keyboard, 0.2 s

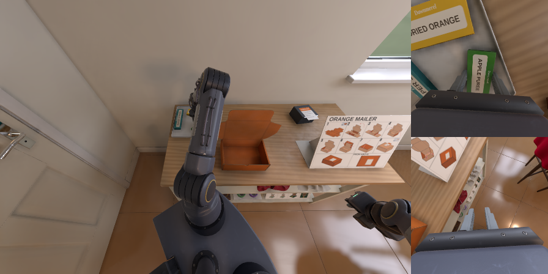R 514 521 80, 41 88 24, 50 0 -86, 24. L -47 706 629, 0 100 0, 85 0 -53, 56. Base. Head 57 53. Camera 726, 0 80 60, 100 0 0

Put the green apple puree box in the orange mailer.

L> x10
